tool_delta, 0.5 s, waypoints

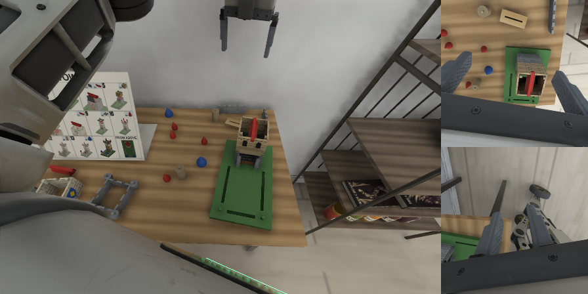R 399 287 57, 0 100 0, 27 0 -96, 33. L 68 199 494, 0 100 0, 94 0 -34, 110. Base. Head 20 53. Camera 527, 0 79 61, 100 0 0

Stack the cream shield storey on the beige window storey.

R500500500 L363375555500500486495 E499500
